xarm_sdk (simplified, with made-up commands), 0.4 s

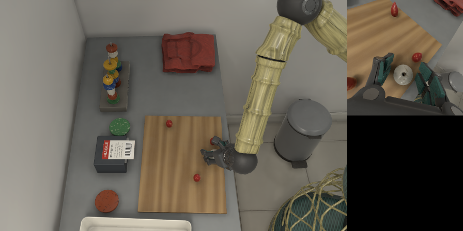R 658 -35 42, 38 -49 -79, -78 -63 1, 65. Base. Camera 688 596 1234, 10 -54 -84, -98 -18 -1
arm.set_servo_cartesian([657.8, -34.9, 41.7, 179.1, -38.1, -50.6])
arm.set_gripper_position(493)
base.move(0.0, 0.0, 0.0)

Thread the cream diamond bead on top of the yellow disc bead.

arm.set_servo_cartesian([657.1, -35.2, 41.4, 179.2, -38.0, -50.6])
arm.set_gripper_position(303)
